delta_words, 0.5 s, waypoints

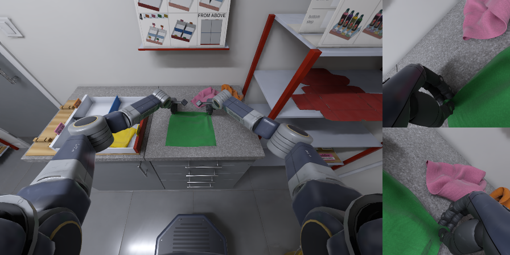R 111 621 595, 0 100 1, -12 -1 99, 0, tips 16 44 121, 23 56 124, 7 54 123, -9 40 61, -21 39 55. L -106 621 602, 0 100 2, -12 2 -99, 0, tips 16 -43 122, 23 -56 124, 5 -53 122, -10 -41 58, -21 -40 53. Base. Head 0 52. Camera 634, 0 79 61, 100 0 0

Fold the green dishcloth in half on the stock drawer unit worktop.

R down 5 near 1 tipaway 0t504527485i498484494m499485493r499501496l500502496 L left 1 down 5 near 2 tipaway 0t504471484i497517493m501513494r499498497l500500499 B501500500
